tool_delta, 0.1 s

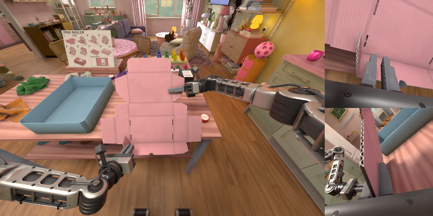R 41 313 433, -99 12 -9, -1 51 86, 2. L -144 464 215, 15 52 84, 98 -20 -6, 10. Base. Head 0 45. Camera 1318, 0 71 71, 100 0 0

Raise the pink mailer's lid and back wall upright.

R500500500500500500498 L526515532502502501490 B500500500 E500500
